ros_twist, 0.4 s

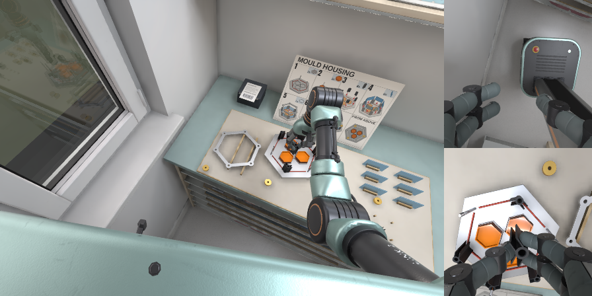R 565 -199 166, 0 2 -100, 2 100 2, 2, tips 0 -10 146, 12 10 146, -12 9 147. L 132 241 106, 0 0 -100, 0 -100 0, 38, tips 0 28 146, 12 -27 147, -12 -27 147. Base. Camera 119 11 826, 51 8 -86, 15 -99 0

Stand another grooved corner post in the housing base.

right_twist: {linear: {x: 0.064, y: 0.137, z: -0.030}, angular: {x: 0.01, y: 0.01, z: 0.34}}
right_gripper: {position: 0.000}
right_thumb: {thumb_x: 0.000, thumb_y: 0.000, thumb_z: 0.000}
right_index: {index_x: 0.000, index_y: 0.000, index_z: 0.000}
right_middle: {middle_x: 0.000, middle_y: 0.000, middle_z: 0.000}
left_twist: {linear: {x: 0.000, y: 0.002, z: 0.000}, angular: {x: 0.00, y: 0.00, z: 0.00}}
left_gripper: {position: 0.038}
left_thumb: {thumb_x: 0.000, thumb_y: 0.000, thumb_z: 0.000}
left_index: {index_x: 0.000, index_y: 0.000, index_z: 0.000}
left_middle: {middle_x: 0.000, middle_y: 0.000, middle_z: 0.000}
cmd_vel: {linear: {x: 0.000, y: 0.000}, angular: {z: 0.000}}
